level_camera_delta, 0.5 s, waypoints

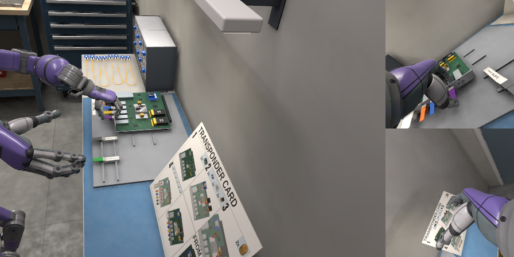R -198 400 453, 72 26 65, 57 30 -76, 96, tips 15 -12 123, 21 106 124, 4 106 125, -13 107 122. L -248 764 1018, 16 99 4, -96 16 -24, 36, tips 14 -13 125, 23 -65 124, 7 -65 123, -10 -43 56. Base. Camera 815, 7 61 79, 99 -11 0

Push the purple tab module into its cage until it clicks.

R503501500500500500500 L510502504501500498486t502479496i499505498m499504498r500500500 B500500500
